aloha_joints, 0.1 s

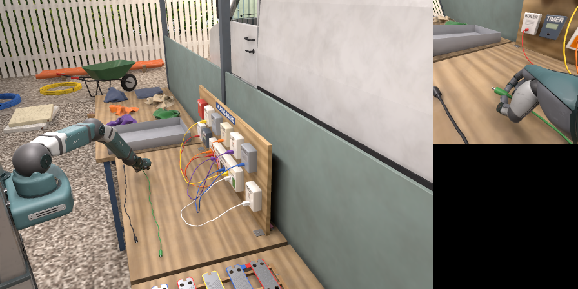R joints -42 88 53 -10 48, 603 533 30, -5 56 -83, 100 9 0, 2, tips 18 34 106, 19 58 107, 6 44 67. Torso joints 768. Base. Camera 16 -1228 964, 49 78 -40, 84 -54 -4
[-0.730, 1.534, 0.930, -0.174, 0.841, 0.02, 0.018, 0.034, 0.106, 0.019, 0.058, 0.107, 0.006, 0.044, 0.067, 0.768, 0.000, 0.000, 0.000]

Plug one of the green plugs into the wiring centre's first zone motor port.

[-0.729, 1.491, 0.982, -0.180, 0.840, 0.00, 0.019, 0.038, 0.104, 0.019, 0.053, 0.105, 0.007, 0.044, 0.065, 0.768, 0.000, 0.000, 0.000]
